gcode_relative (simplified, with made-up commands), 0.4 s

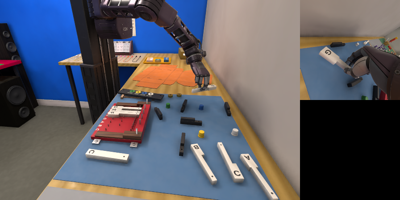R 572 -145 83, 1 0 -100, 70 -72 0, 7, tips 13 30 104, 20 49 105, 5 50 105, -9 34 51, -17 33 46. Base. Camera 622 -868 374, -35 82 -46, 92 38 -2

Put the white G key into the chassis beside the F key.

G91 G1 X-43.8 Y-47.9 Z18.9 A0.2 B0.1 C26.9 S0.0
M100 (ring) 0.2 0.3 -2.8
M100 (little) -0.5 0.0 -1.7
